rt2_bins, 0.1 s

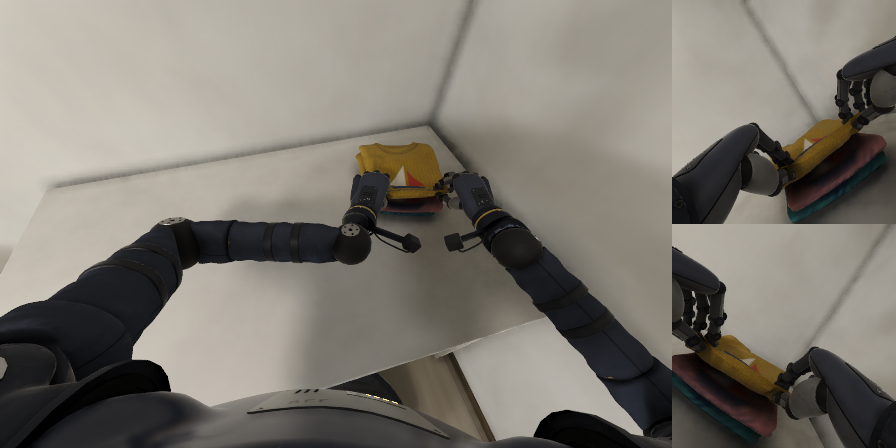R 566 -205 82, 64 23 -73, 72 16 68, 2, tips 18 39 124, 23 55 127, 9 56 128, -12 47 122, -28 49 109. L 550 -64 82, 64 -22 -74, -74 9 -67, 1, tips 17 -38 124, 22 -54 127, 7 -54 127, -13 -47 122, -28 -49 109. Base. Head 6 54. Camera 123 7 534, 58 6 -81, 10 -100 0

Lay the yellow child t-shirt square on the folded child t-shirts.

0 126 128 125 128 128 128 255 128 128 128 128 128 128 128 128 128 128 128 128 128 128 128 126 128 125 128 130 128 255 128 128 128 128 128 128 128 128 128 128 128 128 128 128 128 128 128 128 128 128
